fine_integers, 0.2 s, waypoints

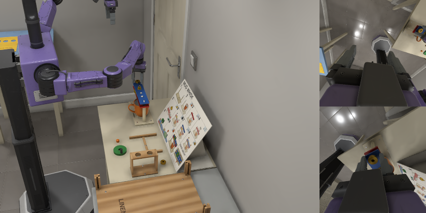R 567 -8 167, 0 0 -100, 90 -44 0, 39. L 499 309 433, 0 0 -100, 0 -100 0, 94. Base. Camera 35 -1701 1227, 30 76 -57, 93 -35 3
56663,-828,16657,-26646,-16595,13,3911,49936,30928,43316,-31411,1,6,9400,0,0,0

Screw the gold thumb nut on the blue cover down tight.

56688,-810,16662,-20839,-23480,28,3910,49925,30911,43312,-31412,-3,1,9400,1,0,2
